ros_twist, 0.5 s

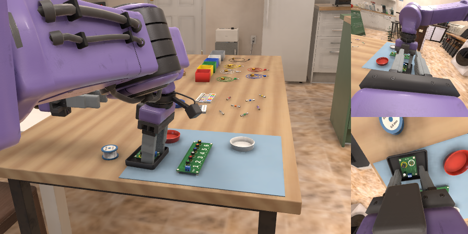R 658 -96 19, -3 15 -99, 100 4 -2, 50. L 630 21 147, 17 -99 -3, -99 -17 0, 30. Camera 30 -427 376, 86 37 -36, 39 -92 -3

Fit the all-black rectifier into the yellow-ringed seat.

right_twist: {linear: {x: 0.001, y: 0.000, z: 0.040}, angular: {x: 0.00, y: 0.00, z: 0.00}}
right_gripper: {position: 0.053}
left_twist: {linear: {x: 0.000, y: 0.000, z: 0.000}, angular: {x: 0.00, y: 0.00, z: 0.00}}
left_gripper: {position: 0.030}
